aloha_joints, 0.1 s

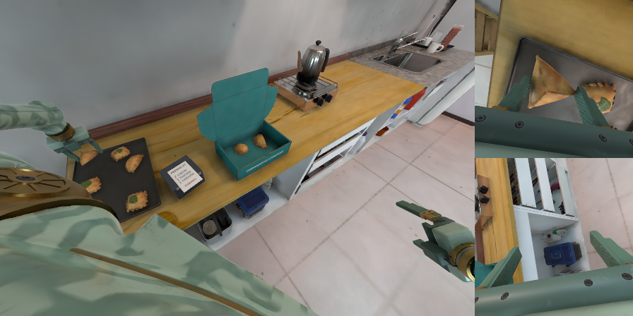R joints 12 73 -31 126 45 -50 -67, 453 -317 107, 71 19 -68, -38 -70 -61, 110. L joints 39 94 -81 53 138 -59 -149, 204 793 53, 6 12 -99, 90 -43 0, 70. Torso joints 419. Base. Head 28 50. Camera 109 37 552, 57 30 -77, 47 -88 0
[0.683, 1.645, -1.407, 0.921, 2.405, -1.029, -2.608, 0.64, 0.205, 1.281, -0.549, 2.205, 0.779, -0.872, -1.175, 1.00, 0.419, 0.000, 0.000, 0.000, 0.489, 0.872]

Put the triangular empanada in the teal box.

[0.685, 1.758, -1.331, 1.175, 2.258, -1.042, -2.430, 0.62, 0.206, 1.280, -0.550, 2.204, 0.780, -0.871, -1.176, 1.00, 0.419, 0.000, 0.000, 0.000, 0.488, 0.872]
